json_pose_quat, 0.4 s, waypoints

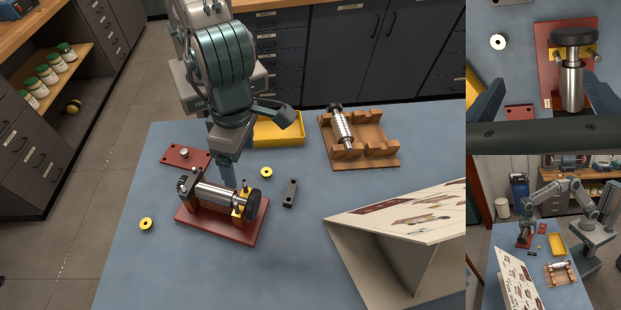R 654 -55 157, 1 -1 -100, 76 -65 1, 90. Camera 947 -120 548, -62 11 -77, 32 94 -12
{"arm": {"position": [0.654, -0.055, 0.157], "rotation": [0.006, 0.907, 0.421, 0.002], "gripper": 0.090}}

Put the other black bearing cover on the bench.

{"arm": {"position": [0.623, -0.164, 0.157]}}
